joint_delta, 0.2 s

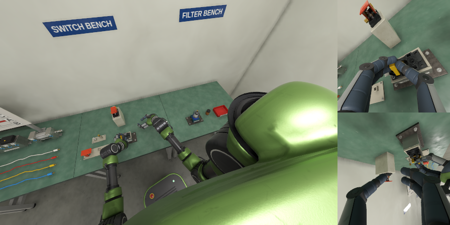R joints -10 -8 106 -12 -35 -101, 580 -76 981, 54 61 -58, -74 67 1, 30, tips 0 -24 145, 12 23 147, -12 23 147. L joints -10 -4 97 26 -65 33, 586 100 915, 84 -4 -55, -42 -69 -59, 1, tips 0 11 145, 12 -2 145, -12 -11 146. Torso joints 737. Base. Camera 95 -37 1732, 50 -29 -82, -51 -86 0

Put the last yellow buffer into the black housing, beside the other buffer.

R500500500500500500501t500500500i500500500m500500500 L517487492553537457499t500494498i500500500m500510496 B500500500
